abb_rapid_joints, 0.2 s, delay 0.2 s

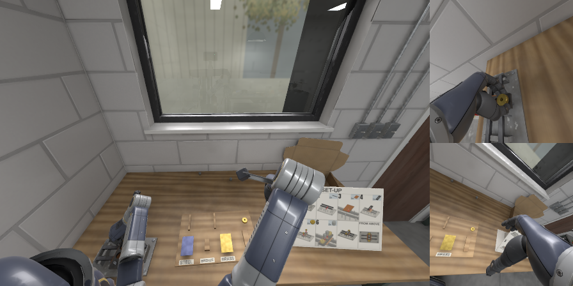R joints -70 65 51 108 -59 -98 -17, 466 -38 398, 0 0 -100, 100 0 0, 96, tips 15 -12 123, 21 106 124, 4 106 125, -13 107 122, -28 104 102. L joints 46 21 -12 72 -33 -95 93, 327 545 76, 0 1 -100, 64 -76 -1, 22, tips 17 -28 124, 24 -64 125, 6 -66 125, -10 -40 61, -21 -40 55. Torso joints 757. Base. Camera 120 32 802, 82 27 -51, 31 -95 0
T_ROB_R: MoveAbsJ [-69.9,65.0,50.7,108.4,-59.1,-97.7,-16.6], vmax, fine, tool0;
T_ROB_R: g_MoveTo 96.0;
T_ROB_R: Set_thumb [14.9,-12.0,123.1];
T_ROB_R: Set_index [21.1,105.6,124.2];
T_ROB_R: Set_middle [3.9,106.3,125.3];
T_ROB_R: Set_ring [-12.6,106.7,121.6];
T_ROB_R: Set_little [-28.2,104.4,102.2];
T_ROB_L: MoveAbsJ [45.9,20.9,-11.9,72.1,-33.2,-95.1,93.0], vmax, fine, tool0;
T_ROB_L: g_MoveTo 22.2;
T_ROB_L: Set_thumb [17.2,-28.0,124.0];
T_ROB_L: Set_index [23.8,-64.4,124.8];
T_ROB_L: Set_middle [6.3,-66.1,125.3];
T_ROB_L: Set_ring [-10.0,-40.3,60.9];
T_ROB_L: Set_little [-20.9,-40.1,54.7];
Set_torso [756.9];
Set_base [0.0,0.0,0.0];

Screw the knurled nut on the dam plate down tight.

T_ROB_R: MoveAbsJ [-69.9,65.0,50.7,108.3,-59.1,-97.6,-16.5], vmax, fine, tool0;
T_ROB_L: MoveAbsJ [57.0,5.4,-11.9,89.6,-23.3,-65.2,41.9], vmax, fine, tool0;
T_ROB_L: g_MoveTo 7.3;
T_ROB_L: Set_thumb [14.6,-38.1,121.6];
T_ROB_L: Set_index [23.1,-62.7,124.3];
T_ROB_L: Set_middle [6.3,-60.2,123.4];
T_ROB_L: Set_ring [-10.0,-41.3,57.4];
T_ROB_L: Set_little [-21.2,-40.8,52.0];
Set_base [-0.1,-0.1,0.0];
